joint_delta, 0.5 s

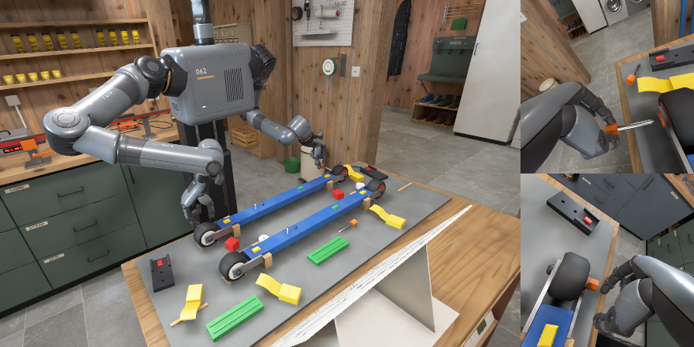R joints 40 69 -74 125 -119 94 -4, 282 -206 60, 1 26 -97, -32 -91 -25, 18, tips 17 22 124, 26 70 125, 6 44 75, -13 40 66. L joints -43 13 -15 131 -31 -92 117, 250 372 49, 20 0 -98, 27 -96 6, 5, tips 17 -31 123, 25 -59 125, 6 -45 63, -14 -43 56. Torso joints 792. Base. Camera 1001 -462 576, -74 50 -45, 59 81 -6

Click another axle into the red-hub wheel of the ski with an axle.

R500500500500500500500499t499499500i500499500m500500500r500499499 L540492507485508468484495t504484495i499516493m500500500r500501500 B500500500
